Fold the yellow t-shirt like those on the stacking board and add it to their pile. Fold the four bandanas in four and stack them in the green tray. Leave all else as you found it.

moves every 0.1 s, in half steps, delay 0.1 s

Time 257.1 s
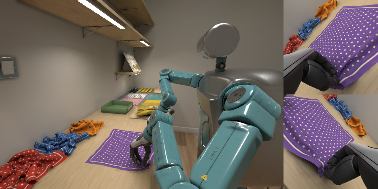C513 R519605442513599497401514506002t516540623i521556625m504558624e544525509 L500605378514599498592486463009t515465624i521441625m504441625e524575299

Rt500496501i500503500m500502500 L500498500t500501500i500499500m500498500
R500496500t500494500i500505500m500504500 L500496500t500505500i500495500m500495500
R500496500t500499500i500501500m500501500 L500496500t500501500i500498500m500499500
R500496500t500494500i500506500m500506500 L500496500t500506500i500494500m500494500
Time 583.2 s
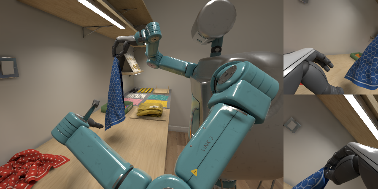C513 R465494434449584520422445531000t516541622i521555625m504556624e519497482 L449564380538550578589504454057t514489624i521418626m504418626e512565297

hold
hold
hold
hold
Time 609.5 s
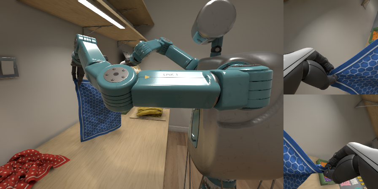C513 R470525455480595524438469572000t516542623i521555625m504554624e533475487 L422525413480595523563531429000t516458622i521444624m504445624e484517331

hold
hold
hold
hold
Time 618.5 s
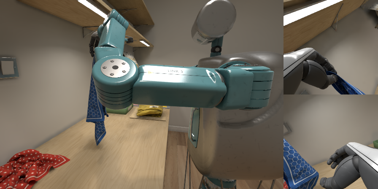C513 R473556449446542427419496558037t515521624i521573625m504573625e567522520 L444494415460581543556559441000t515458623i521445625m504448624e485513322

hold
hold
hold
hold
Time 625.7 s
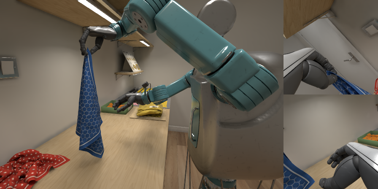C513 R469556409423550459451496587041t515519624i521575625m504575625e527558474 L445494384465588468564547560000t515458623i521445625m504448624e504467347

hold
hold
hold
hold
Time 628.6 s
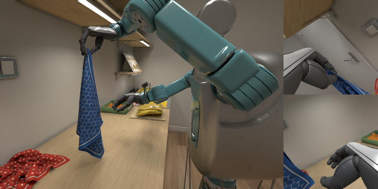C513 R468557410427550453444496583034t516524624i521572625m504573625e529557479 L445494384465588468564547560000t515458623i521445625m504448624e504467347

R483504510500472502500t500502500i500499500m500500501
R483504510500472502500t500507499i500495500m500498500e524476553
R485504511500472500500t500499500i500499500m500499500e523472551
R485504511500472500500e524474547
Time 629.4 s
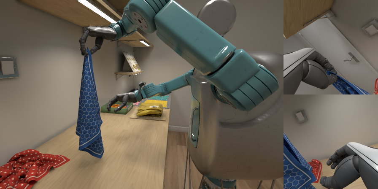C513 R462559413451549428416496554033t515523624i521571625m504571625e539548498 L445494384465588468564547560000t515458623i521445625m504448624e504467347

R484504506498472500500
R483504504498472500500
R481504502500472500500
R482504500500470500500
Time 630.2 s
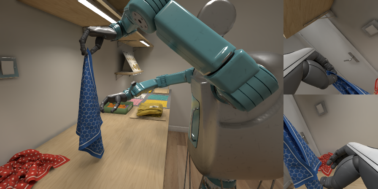C513 R456560413482548414402496518033t515523624i521571625m504571625e537533503 L445494385465588468564547560000t515458623i521445625m504448624e504467347

R477500494500476502500
R481500495500480502500
R488502497500486500500
R492502498500490498500
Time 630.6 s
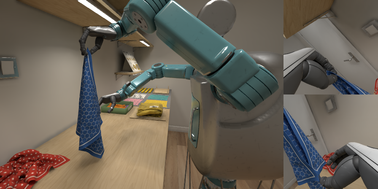C513 R451561412499547412400495498033t515523624i521571625m504571625e527513497 L445494384465588468564547560000t515458623i521445625m504448624e504467347

hold
hold
hold
hold
R500502498t500502500i500498500m500498500
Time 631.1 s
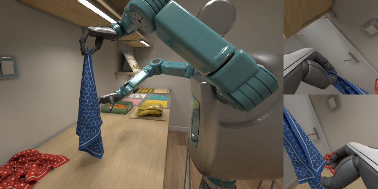C513 R451561412504547412400496494033t515523624i521571625m504571625e524508493 L445494385465588468564547560000t515458623i521445625m504448624e504467347

R501502494t500503500
R504504493500502500500t500501500m500498500
R505506489500504500500t500503500i500498500
R503508486500504500500t499500500i501500500
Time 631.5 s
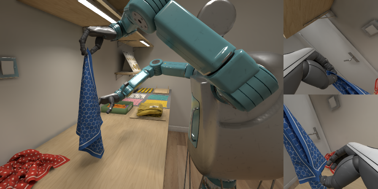C513 R451562410503547412400496495030t516525624i521569625m504569625e524509493 L445494384465588468564547560000t515458623i521445625m504448624e504467347

R502506482500506500500
R505506481500506500500t500499500i500501500
R505508481500506500500
R502508482500506500500
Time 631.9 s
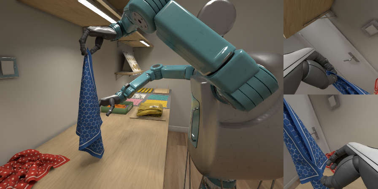C513 R452563407499547412400496498029t515525624i521569625m504569625e526517495 L445494384465588468564547560000t515458623i521445625m504448624e504467347

R502506482500506500500
R502506482
R502506482500504500500
R502506482
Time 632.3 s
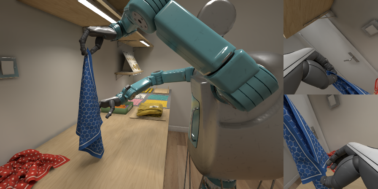C513 R452564403496547412400496502029t515525624i521569625m504569625e527527496 L445494384465588468564547560000t515458623i521445625m504448624e504467347

R500506482
R500504482
R500504482
R500506484
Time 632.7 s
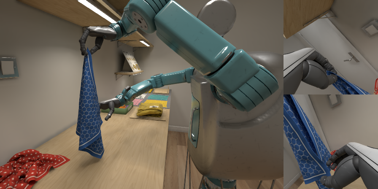C513 R452565399496547412400496503029t515525624i521569625m504569625e527533494 L445494384465588468564547560000t515458623i521445625m504448624e504467347

R499504485
R498502489
R499502494
hold
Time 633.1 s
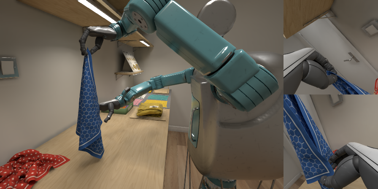C513 R452566396496547412400496503029t515525624i521569625m504569625e526535492 L445494384465588468564547560000t515458623i521445625m504448624e504467347

R500500498
hold
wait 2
Rt500504500i500496500m500496500
Ri500497500m500498500
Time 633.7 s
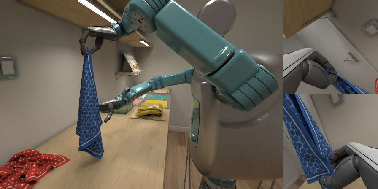C513 R452566396496547412400496503029t515525624i521569625m504569625e526536491 L445494385465588468564547560000t515458623i521445625m504448624e504467347

Rt500501500i500498500m500498500
Rt500501500i500498500m500499500
Rt500506499i500495499m500497499
Rt500501500i500499500m500499500
Rt500505499i500497499m500498499
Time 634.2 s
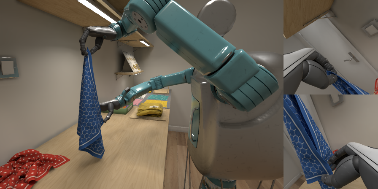C513 R452566396496547412400496503019t515530624i521563625m504565625e526536491 L445494384465588468564547560000t515458623i521445625m504448624e504467347

Rt500502500i500497500m500496500
Rt500501500i500499500m500499500
Rt500505499i500497499m500498500
Rt500501501i500499501m500498501
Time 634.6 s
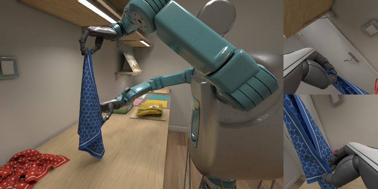C513 R452566396496547412400496503015t516532624i521561625m504563625e526536491 L445494384465588468564547560000t515458623i521445625m504448624e504467347

Rt500502500i500499500m500499500
Rt500506498i500496499m500497499
Rt501511496i500492497m500495498
hold
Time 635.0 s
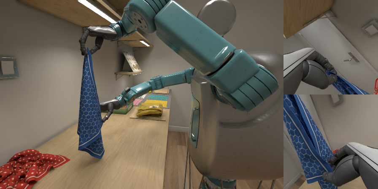C513 R452566396496547412400496503007t516537623i521558624m504560625e526536491 L445494384465588468564547560000t515458623i521445625m504448624e504467347

hold
Rt500504499
hold
Ri499496499
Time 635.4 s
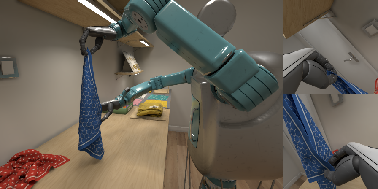C513 R452566396496547412400496503000t516541622i521556623m504557624e526536491 L445494384465588468564547560000t515458623i521445625m504448624e504467347

Rt500505499m500499500
hold
Ri500495499
Rm500498499
Rt501506498i500494498
Rm500497500
hold
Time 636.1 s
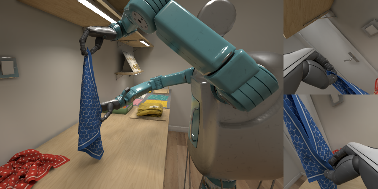C513 R452566396496547412400496503000t516541622i521555624m504556624e526536491 L445494384465588468564547560000t515458623i521445625m504448624e504467347

R503498503500502500500 L500500498
R507494504502504499500i500494498 L500502498e508490500
R515490508504506499500t500507498 L503504497500498498500e510488500
R521484513506508499500 L505504495502498499500e509490498
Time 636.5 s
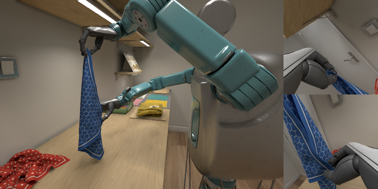C513 R453565396494548413400496504000t516541622i521555624m504555624e527536492 L445494384466588468564547560000t515458623i521445625m504448624e505467347

R529482517509512498500 L504506493503500497500e506492491
R533478518511514498500i499493498m500498499 L504506493503500497500e507490489
R535474519511514498500 L506508491503500497500e506490491
R534474520511516498500t500508498 L506508491503500497500e507490489
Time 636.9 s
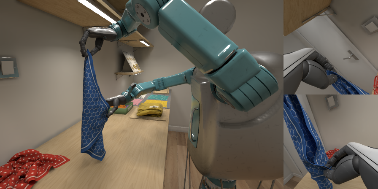C513 R459561400487554417401496513000t516541623i521555625m504555624e531539496 L446495383468589469565545562000t515458623i521445625m504448624e506465346

R534474520511516498500m500497499 L504508491503500497500
R534474520513514499500t501509497i499493497 L504508491503500497500
R535476519513514499500i499492497 L506508491503500497500
R535476519511514498500m501497499e504478511 L506508493503500497500
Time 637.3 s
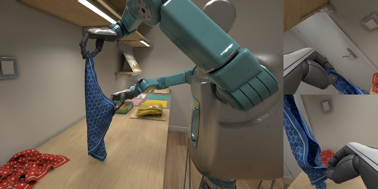C513 R465557404480560422403496523000t516541623i521555625m504555624e534538500 L447497381469591471566542562000t515458623i521445625m504448624e507463343

R535476519511514498500 L504508493503498497500
R534476520513514497500 L504508491503498497500
R531478518511514496500 L504508491503500497500
R525480514509512498500 L504506493e506492491
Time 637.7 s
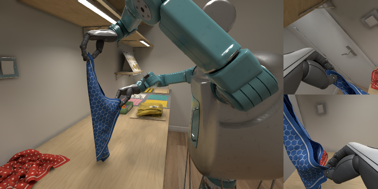C513 R473552409472567431406495534000t516541623i520555625m504554625e535533502 L449499379472592473566539564000t515458623i521445625m504448624e506463341

R520486509506508499500 L503506495502500499500e511488496
R515490508504506499500 Le510490500
hold
R502498500
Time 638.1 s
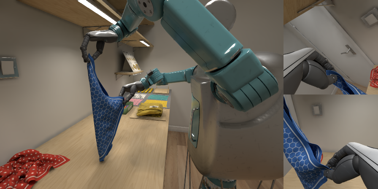C513 R476549412468570436408494539000t516541623i520555625m504554625e534531502 L449500378473593474567538564000t515458623i521445625m504448624e508462340

hold
hold
hold
hold
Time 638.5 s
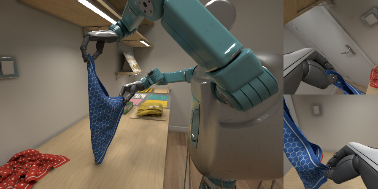C513 R476549412468570436408494539000t516541623i520555625m504554625e534531502 L449500378473593474567538564000t515458623i521445625m504448624e508462340

hold
hold
hold
hold
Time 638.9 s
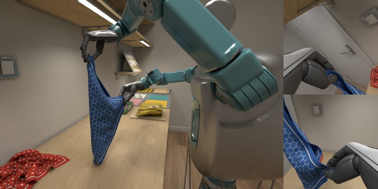C513 R476549412468570436408494539000t516541623i520555625m504554625e534531502 L449500379473593474567538564000t515458623i521445625m504448624e508462340

hold
hold
hold
hold
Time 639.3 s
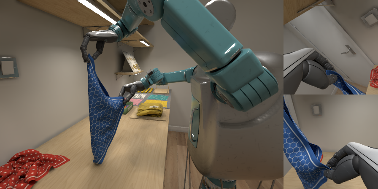C513 R476549412468570436408494539000t516541623i520555625m504554625e534531502 L449500379473593474567538564000t515458623i521445625m504448624e508462340

hold
hold
hold
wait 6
R497504497500498500500
